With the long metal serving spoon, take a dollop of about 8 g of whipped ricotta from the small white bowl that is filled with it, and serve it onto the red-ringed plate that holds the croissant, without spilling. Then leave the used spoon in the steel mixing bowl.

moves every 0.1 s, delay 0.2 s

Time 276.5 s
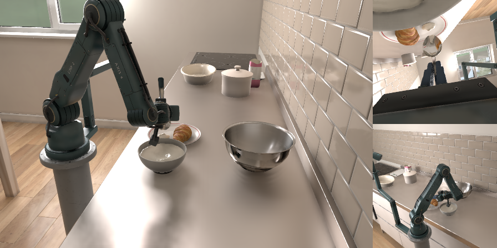C524 R479598488497537593400499497008

R499491510488501500500
R499488515483502500500
R499486521477502499500
R499485524473502499500
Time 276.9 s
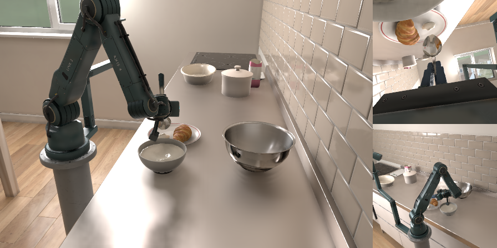C524 R479596489497544590400499497008

R499486526472503500500
R501488525473503500500
R503491523473503500500
R504494521474502499500
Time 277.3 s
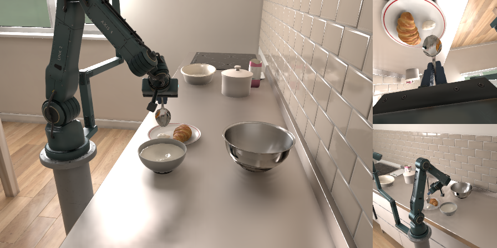C524 R479591498500573569400499501008

R507498519475501499500
R510500517474500499500
R515503512473499498500
R519505506473498497500
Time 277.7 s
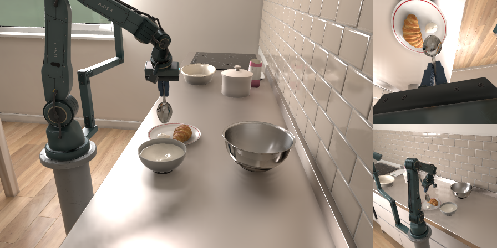C524 R481588507502593538400500504008

R526507497475496495500
R533506487476493493500
R541504477477490491500
R548500469478487490500
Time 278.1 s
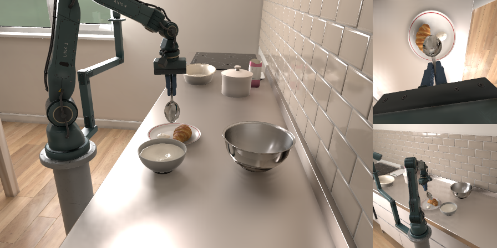C524 R488590510505600502400505500008

R552497463480486490500
R552493461483485490500
R550492461487485491500
R547492463490486492500
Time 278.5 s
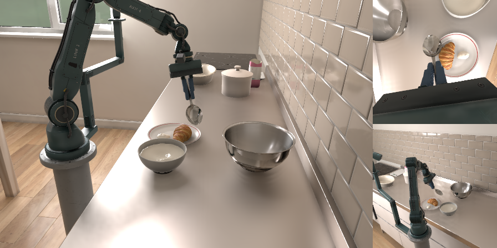C524 R506590500519595475403514481008

R546495463491487492500
R545498464493487493500
R542502465495487494500
R538506468498487496500
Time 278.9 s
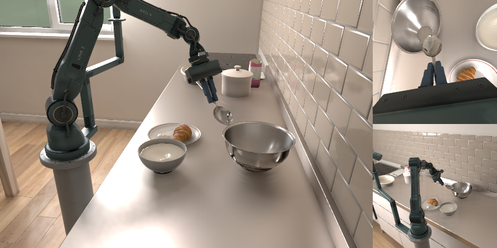C524 R525588485535587466411520459008

R532509472499489498500
R522507480500492499500
R513505488
R506501495500498499500
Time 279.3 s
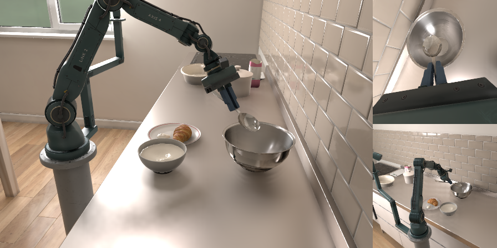C524 R539589474545584469419523445008

hold
hold
R500504499501500503500
R502510498503500506500
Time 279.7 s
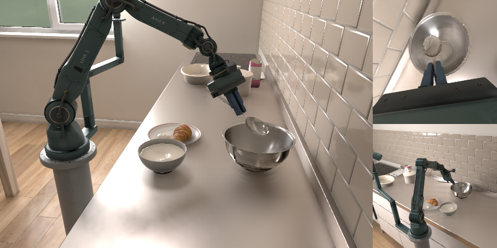C524 R544591469547583471423523441008

R504518496506499511500
R505524494508499514500
R505527493508498515500
R505527494507498513500
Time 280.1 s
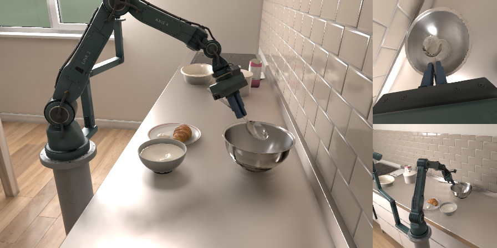C524 R544594469541588475422519441008

R504524496505499509500
R503523498503500506500
R501519500
R500515500501500501500
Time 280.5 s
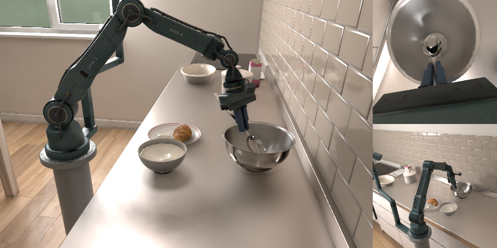C524 R546605466524596485420511441008

R500507500
hold
hold
R500500500500500500520
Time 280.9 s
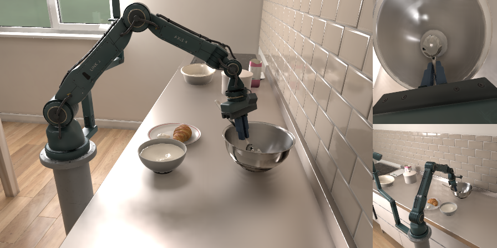C524 R547612466521597486420509441008

hold
hold
hold
R500499500
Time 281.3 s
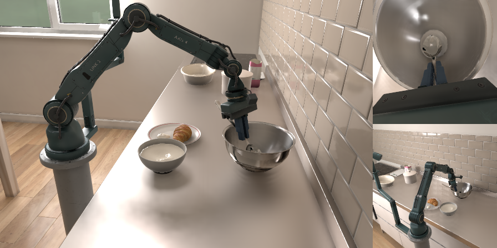C524 R547612466521597486420509441018

R500493500
R500484500500500500540
R499472501499500499540
R497463504497500498540
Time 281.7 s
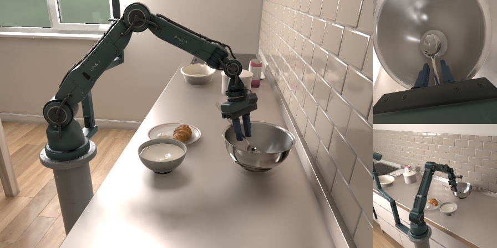C524 R547611466521597486420509441028

R493457509494500495522
R489454513491500493500
R487456516489501491500
R487461515489501491500
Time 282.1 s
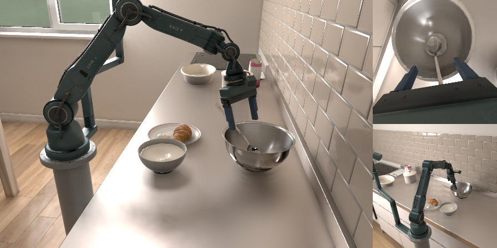C524 R545597468525595482420510441090

R490471512491501493500
R494482507494500496500
R497492504
hold
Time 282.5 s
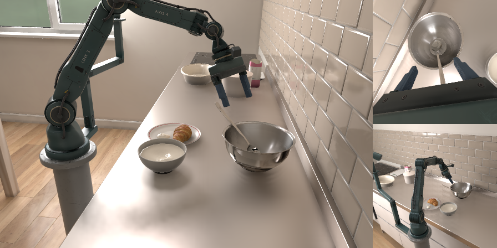C524 R541581474535588469421511440090

hold
hold
hold
hold
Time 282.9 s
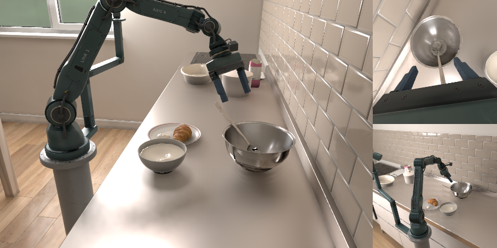C524 R540579475536587467421510440090

hold
hold
hold
hold
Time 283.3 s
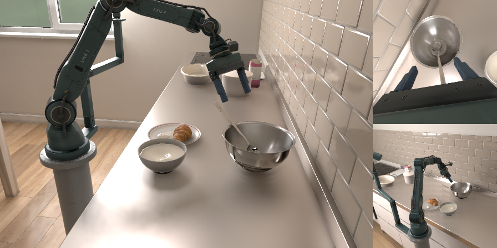C524 R540579475536587467421510440090

hold
hold
hold
hold
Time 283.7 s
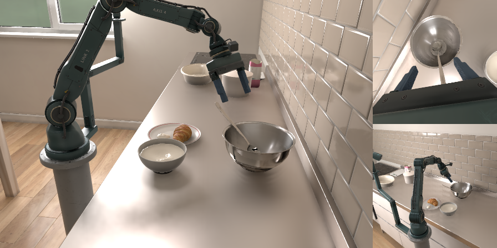C524 R540579475536587467421510440090

hold
hold
hold
hold
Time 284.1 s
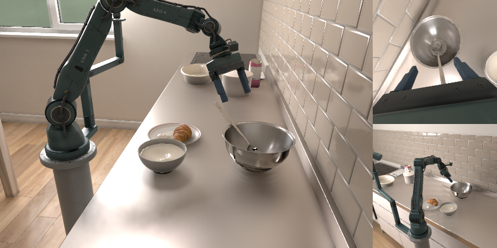C524 R540579475536587467421510440090

hold
hold
hold
hold
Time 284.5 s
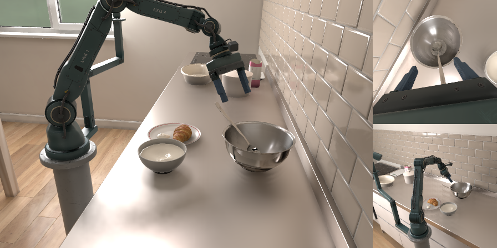C524 R540579475536587467421510440090

done
